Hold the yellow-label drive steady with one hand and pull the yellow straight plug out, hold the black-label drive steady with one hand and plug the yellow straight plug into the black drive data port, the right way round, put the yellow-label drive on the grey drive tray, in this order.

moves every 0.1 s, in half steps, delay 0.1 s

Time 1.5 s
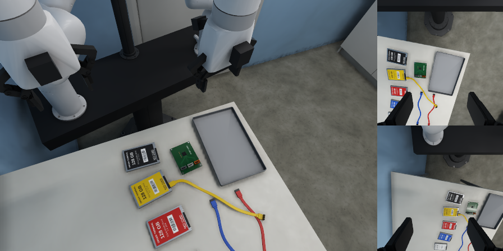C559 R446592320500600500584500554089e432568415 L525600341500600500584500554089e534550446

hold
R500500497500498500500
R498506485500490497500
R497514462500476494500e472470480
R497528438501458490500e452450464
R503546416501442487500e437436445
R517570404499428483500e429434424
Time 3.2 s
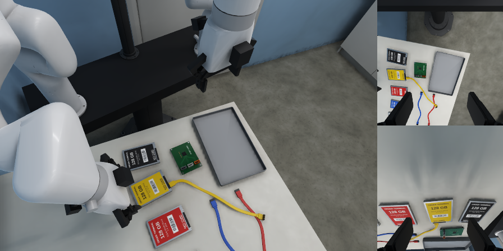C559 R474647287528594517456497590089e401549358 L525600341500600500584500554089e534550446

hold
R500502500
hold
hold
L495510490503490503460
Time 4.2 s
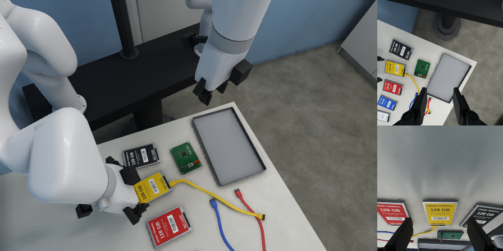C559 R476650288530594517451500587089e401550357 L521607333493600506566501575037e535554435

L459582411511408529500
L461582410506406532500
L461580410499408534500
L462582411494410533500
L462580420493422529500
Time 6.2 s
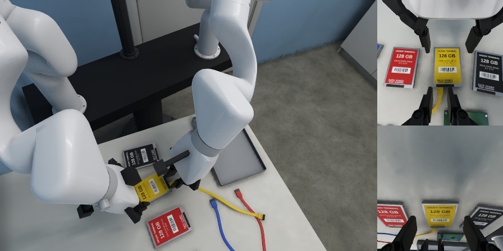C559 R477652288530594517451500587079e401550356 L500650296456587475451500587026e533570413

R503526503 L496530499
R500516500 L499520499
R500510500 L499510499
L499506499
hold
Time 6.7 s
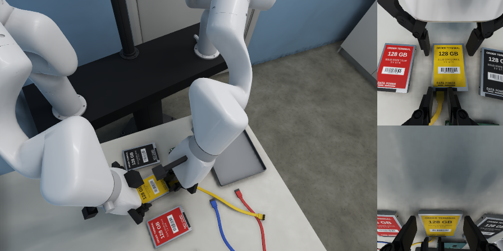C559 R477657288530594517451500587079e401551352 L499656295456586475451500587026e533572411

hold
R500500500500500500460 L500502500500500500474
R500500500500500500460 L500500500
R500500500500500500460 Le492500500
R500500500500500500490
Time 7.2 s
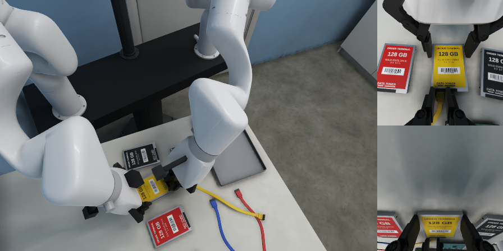C559 R477657289530594517451500587069e401551352 L499656295456586475451500587013e533572411

R500500500500500500490
R500500500500500500490
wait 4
R499500499 L503500500
R497500497 L506500503
R496500496 L510500504
R494500495499502501500 L513500504501500499500
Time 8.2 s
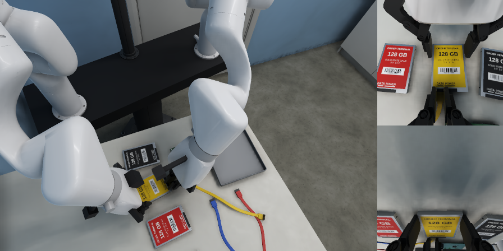C559 R478657289530594517451500587069e401551352 L499655295456586475451500587013e532572411

R491500492 L517500502
R490500491 L520500502
R487500488 L521500503
L524500503
hold
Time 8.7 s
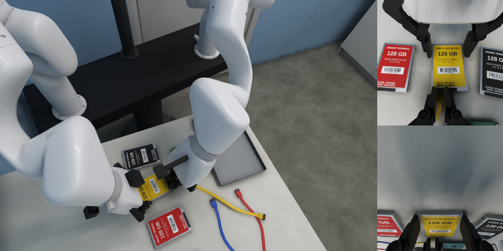C559 R478657289530594517450500587069e401551352 L499655296455586476452500587013e533571411

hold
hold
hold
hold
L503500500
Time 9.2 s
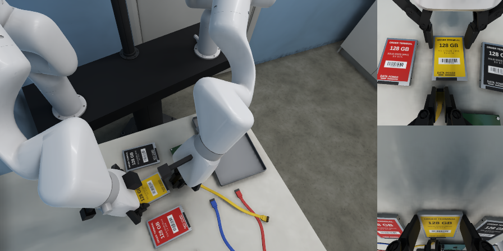C559 R476657287530594516451500587069e401551352 L502656296457587476451500587013e533571412

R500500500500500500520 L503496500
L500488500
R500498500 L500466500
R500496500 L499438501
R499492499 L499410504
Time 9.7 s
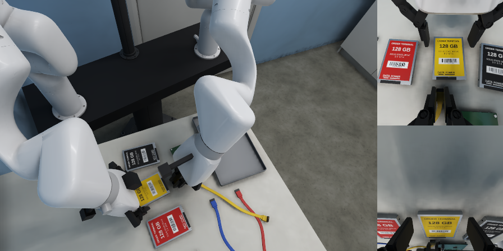C559 R476657287530594516451500587089e401551352 L502653296457587476451500587014e533570413

R496486499 L497388506
R491476498 L499376507501502499500
R489464498 L499366507
R485458505500502500500 L496366513
R480460519501506501500 L493370523500504500500
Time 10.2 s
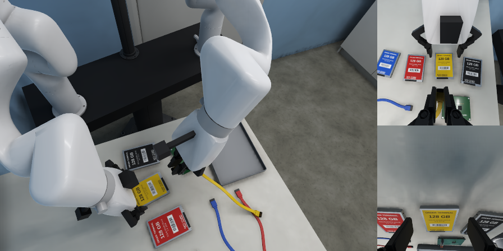C559 R475653287530594516452500588089e401550356 L502626298457587476451500587013e533564419

R474466541501510501500 L486394542501508501500
R470474557500512500500 L481428559501510501500
R469478569500514500500 L478480572501512501500
R468482574501514499500 L476530570500514500500
R471486571501514499500 L483580555500514500500
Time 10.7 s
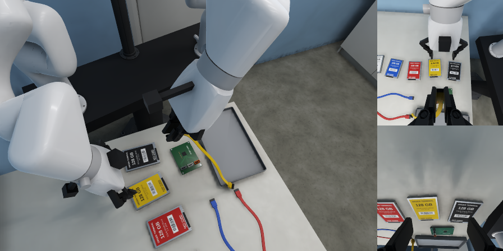C559 R468645297531594513459500591089e405547377 L498604309455587478456500590013e534557429

R476492562500512500500 L492612533500510500500
R487504550501510501500 L499626518500508500500
R497516536501506501500 L499634513500508500500
R507528522 L499626507500508500500
R516530512 L497612506500506500500e494518471
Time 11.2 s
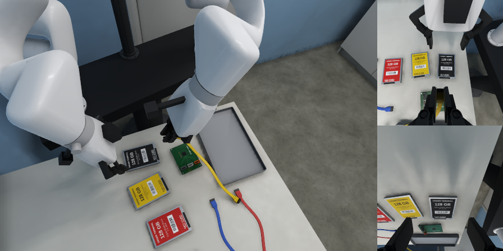C559 R464644311532594510468500595089e407550398 L496630317453587483465500594013e534555432

R517528508 L496580502499504501500e492514476
R512522505 L494554500
R506512503 L499528499
hold
hold
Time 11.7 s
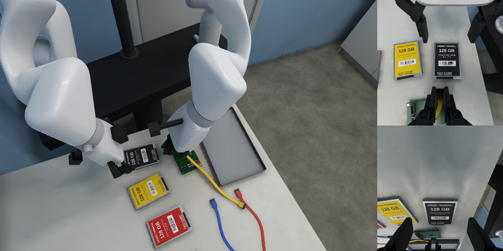C559 R467650313532594511468500595089e407550395 L496648318452586484468500595013e533559426

hold
hold
R503506500500502500490 L497506500
R504514501 L494512497
R506524503 L489524498
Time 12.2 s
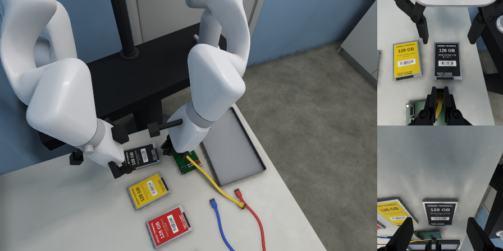C559 R467650313532594511469500595083e407550395 L495649318452586484468500595013e533559426

R506528503e505498483 L487528496
R506528503 L489526498
R504522501 L493522499
R501514499 L496514499
R500510500
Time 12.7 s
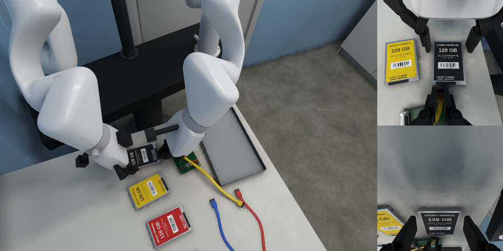C559 R468656314532594511469500595079e408549391 L493654317452586484468500595013e532560424

L497510500500502500500
hold
hold
hold
hold
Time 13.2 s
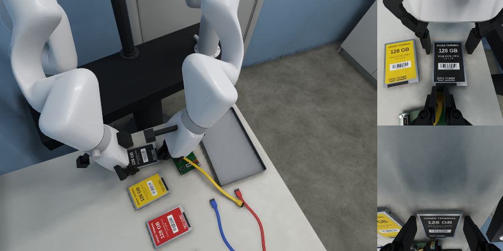C559 R468657314532594511469500595079e408549390 L492654317452586484469501595013e532561423

hold
R500500500500500500460
R500500500500500500460
R500500500500500500460
R500500500500500500490
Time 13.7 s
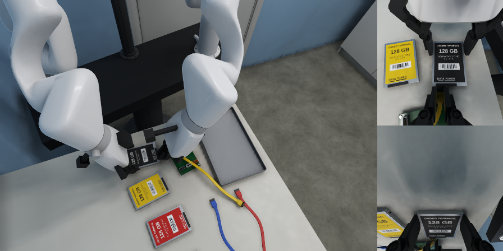C559 R468657314532594511469500595069e408549390 L492654317452586484469501595013e532561423

R500500500500500500490
R500500500500500500490
hold
hold
hold
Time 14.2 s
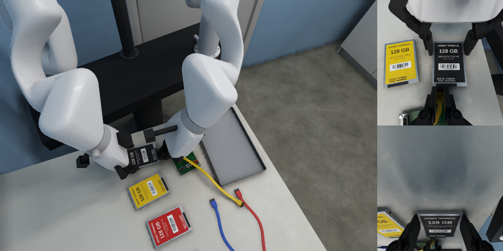C559 R468657314532594511469500595069e408549390 L492654317452586484469501595013e532561423

hold
hold
hold
R496498499 L500502503
R491498498 L496498502
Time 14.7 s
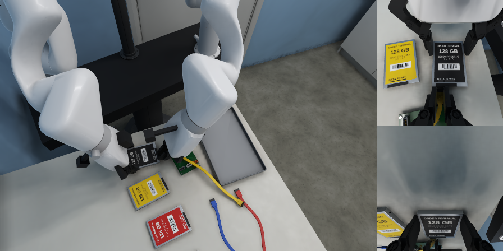C559 R468657314532594511469500595069e408549390 L492654317452586484469501595013e532561423

R486498495 L490496499
R481500494 L483500495
R480500492 L478500494
R481500494 L478502494
R488500495 L486504495
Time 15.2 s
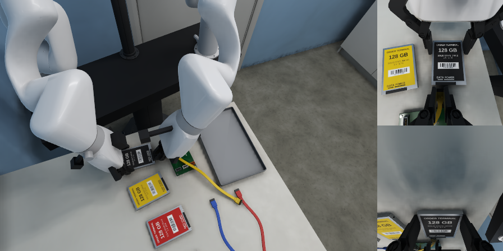C559 R464657313532594511469500595069e407549391 L489654316452586485469500595013e531561422

R494500497 L493506496
R499502499 L497508497
hold
R500500500 L497510500
hold
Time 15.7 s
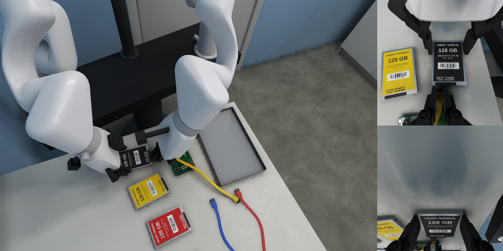C559 R463657312532594511469500595069e407549391 L487654315452586484469500595013e531562422

hold
hold
L499508501
L499510501501500499510
hold
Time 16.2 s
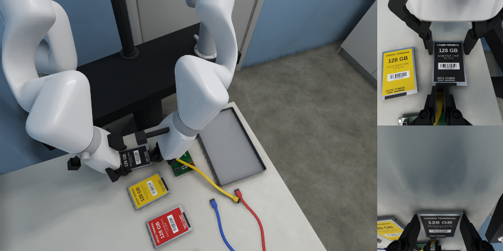C559 R463657312532594511469500595069e407549391 L487655315452586484469501595013e531562421

L499512501
hold
hold
L500504500500500500491
hold
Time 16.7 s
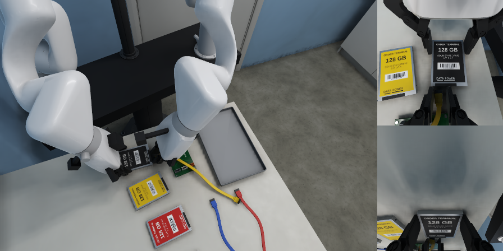C559 R463657312532594511469500595069e407549391 L487656315453587484469500595023e530562421

hold
hold
hold
hold
L501502499500500500504
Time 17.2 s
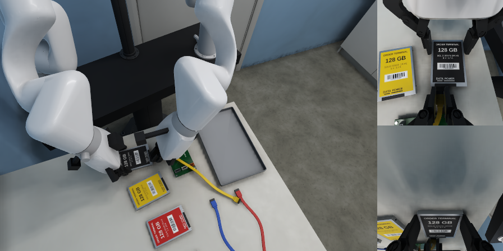C559 R463657312532594511469500595069e407549391 L487656315453587485469500595015e530562421

L503500500
L503496500
L504492501
L503490500
L503492500
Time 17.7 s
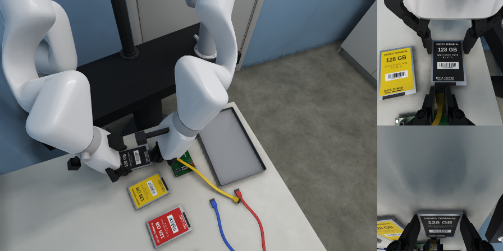C559 R463657312532594511469500595069e407549391 L488655316453587485469500595019e531562421

hold
hold
hold
L500500500500500500494
hold
hold
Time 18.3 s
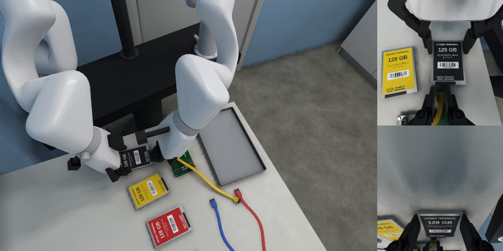C559 R463657312532594511469500595069e407549391 L488654316453587485469500595015e531562422

hold
hold
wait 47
L500502500499500504500
L501504499498500509500
L503506500496500513500
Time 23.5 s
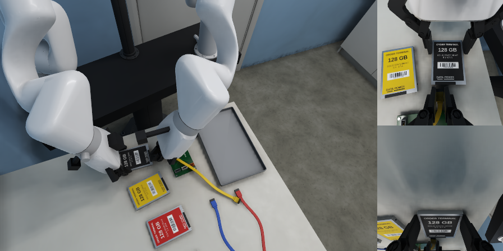C559 R463657312532594511469500595069e407549391 L488654316452586484469500595014e531562422

L503508500495500514500
L501508501495500512500
L500506500
L499504501500500503500
hold
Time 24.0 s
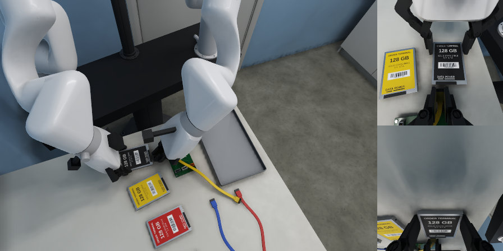C559 R463657312532594511469500595069e407549391 L488655315444581481469501595014e534562421

hold
L499502501500500500493
L499502501500500500493
L499502501501500499493
hold
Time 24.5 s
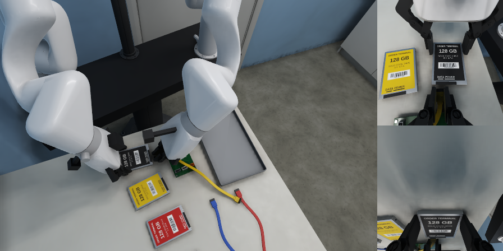C559 R463657312532594511469500595069e407549391 L488655315444581481469500595013e534562421

L500502500500500500500
hold
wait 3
L497502500
L496500499
L489500498
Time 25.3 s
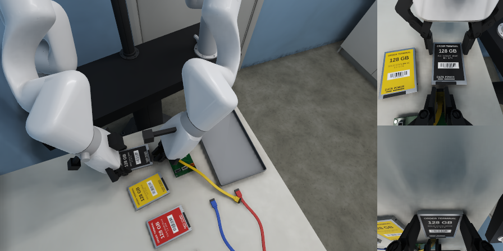C559 R463657312532594511469500595069e407549391 L488655316444581482469500595013e534562421

L484500496
R503500500501498499500 L486500498
R506498503 L487500499499500501500
R509498502500498497500 L484500499
R512498505500496497500 L480500501499500504500
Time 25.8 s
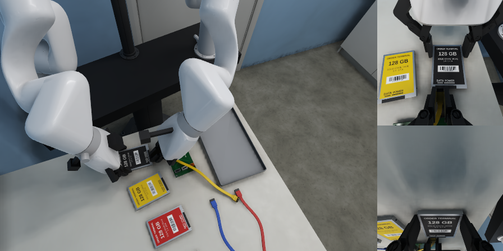C559 R463657312532594511469500595069e407549391 L486655315444581481469500595013e533562421

R514498505501496496500 L475500501
R516496506 L469498501499502504500
R516496506501494496500 L466498502
R519496506 L462498503
L462498503497504506500
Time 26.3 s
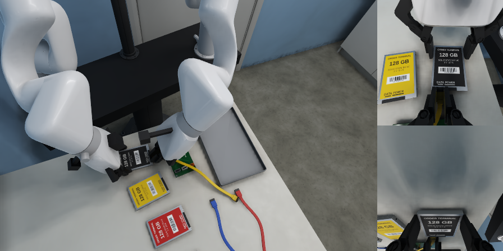C559 R463657312533594511469500595069e407549391 L486655315444581480467500594013e533562421

hold
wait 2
R519498506501496496500 L459498503
L456498503
R522498506 L453496504
R522498506500494494500 L452496505499506507500
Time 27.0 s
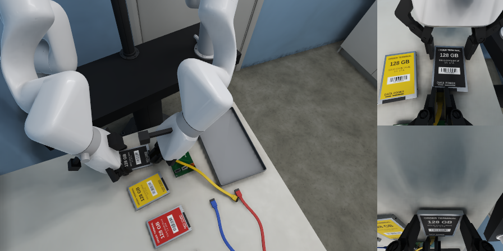C559 R463657312533594512468499595069e407549390 L486655314444581480467500594013e533562421

L452496505
hold
hold
hold
R513498504500500500500 L470498503499504504500
R509500502 L480498501499504501500
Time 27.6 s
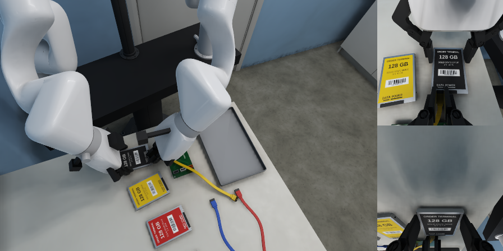C559 R464657312534593512467500594069e407548390 L484655314444580480467500594013e533563421

R504502501499502501500 L489500501500504500500
R501504499499502501500 L497500500501504499500
R499502499 L503502500
R497502497499502501500 L506502500
hold
